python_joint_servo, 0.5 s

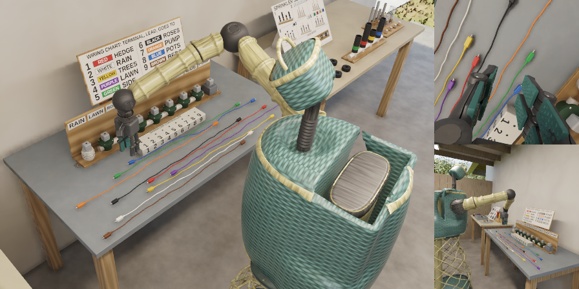R joints 111 21 61 96 109 68 -30, 752 16 165, -1 0 -100, 99 11 -1, 38. Torso joints 682. Base. Camera -266 944 1355, 41 -64 -65, -82 -58 5
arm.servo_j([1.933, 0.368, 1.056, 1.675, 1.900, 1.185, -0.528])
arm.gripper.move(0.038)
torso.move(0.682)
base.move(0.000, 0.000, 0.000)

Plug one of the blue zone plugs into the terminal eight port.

arm.servo_j([1.857, 0.373, 0.982, 1.561, 1.874, 1.113, -0.326])
arm.gripper.move(0.030)
